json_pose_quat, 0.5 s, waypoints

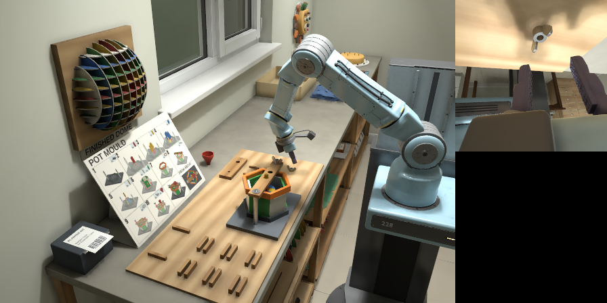R -72 -408 67, -19 30 -94, -87 -49 2, 43. Base. Camera 1232 -65 784, -80 -38 -45, -42 91 -2
{"arm": {"position": [-0.072, -0.408, 0.067], "rotation": [0.080, -0.848, 0.498, 0.160], "gripper": 0.043}, "base": [0.000, 0.000, 0.000]}

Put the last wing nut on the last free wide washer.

{"arm": {"position": [-0.072, -0.416, 0.053], "rotation": [0.000, -0.756, 0.655, 0.003], "gripper": 0.028}}
